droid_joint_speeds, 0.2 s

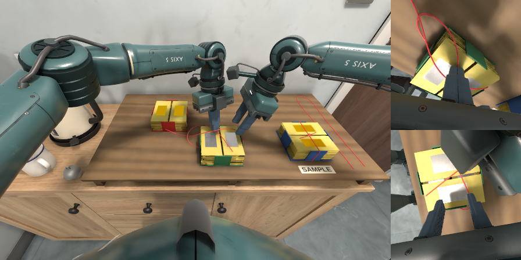R joints 103 45 -100 104 -72 72 -35, 452 -124 964, 0 30 -95, 100 4 1, 38. L joints 97 0 -103 60 -61 84 83, 479 -61 928, -25 -12 -96, 44 -90 0, 0. Torso joints 355. Base. Head 0 45. Camera 111 0 1285, 71 0 -71, 0 -100 0

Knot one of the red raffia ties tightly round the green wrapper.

[0.18, 0.01, 0.11, 0.11, 0.02, 0.39, -0.53, 0.64, 0.00, 0.00, 0.00, 0.00, 0.00, 0.00, 0.00, 1.00, 0.000, 0.000, 0.000, 0.00, 0.00, 0.00]
